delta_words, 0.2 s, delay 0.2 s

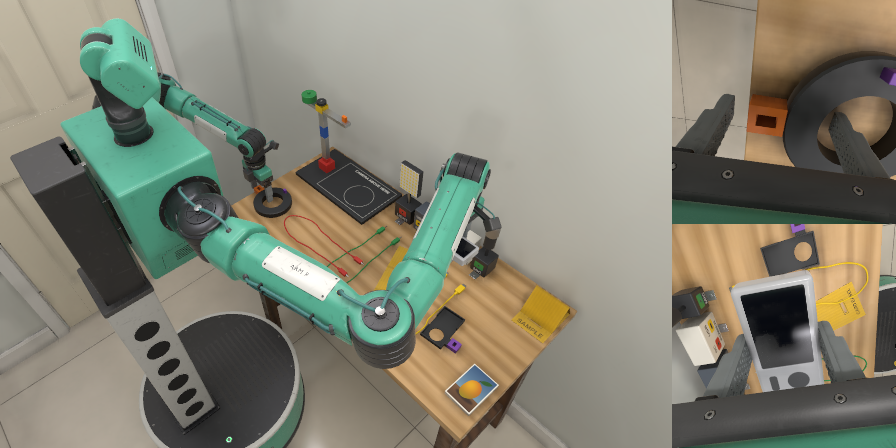R 229 852 727, 0 100 0, -75 0 -66, 57. L -304 1143 1233, 0 100 0, 65 -1 -76, 85. Base. Camera 1158, -3 73 68, 100 4 0

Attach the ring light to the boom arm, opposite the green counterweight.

R up 1 close 10 L near 1 tipaway 0 close 40 B500500500
